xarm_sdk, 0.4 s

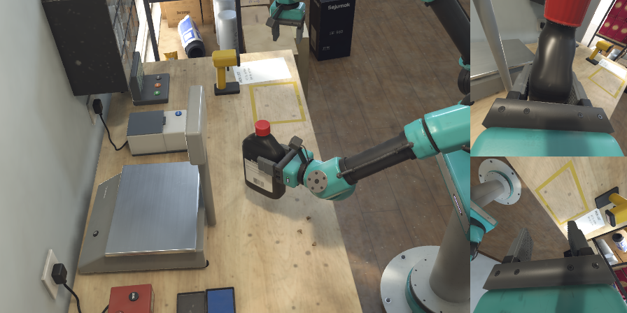R 666 -197 316, -1 1 -100, 95 -33 -1, 62. L 733 236 221, 81 -59 -6, -59 -81 0, 55. Camera 740 1185 1115, 6 -73 -68, -100 -2 -7
right.set_servo_cartesian([665.6, -196.9, 315.7, -179.3, -0.1, 71.0])
right.set_gripper_position(559)
left.set_servo_cartesian([733.1, 235.7, 220.7, -178.1, -86.4, -37.8])
left.set_gripper_position(499)

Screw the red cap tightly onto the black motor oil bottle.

right.set_servo_cartesian([659.9, -215.9, 319.4, -179.3, 0.1, 71.0])
left.set_servo_cartesian([741.1, 344.9, 245.8, -174.7, -86.9, -33.4])
left.set_gripper_position(409)
